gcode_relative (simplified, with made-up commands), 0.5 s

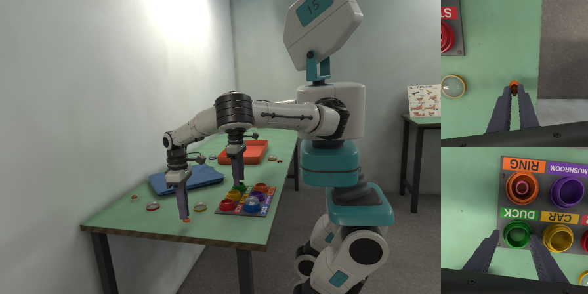R 400 -34 48, 0 0 -100, 8 100 0, 59. L 513 298 49, 0 0 -100, -13 99 0, 13. Base. Camera 104 1090 485, 30 -92 -24, -95 -29 -9

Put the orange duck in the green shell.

T1 G91 G1 X-18.5 Y-97.5 Z14.4 A0.2 B-0.3 C-5.1 S73.0
T2 G91 G1 X-24.6 Y-72.7 Z23.2 A-0.1 B-0.2 C20.3 S9.2
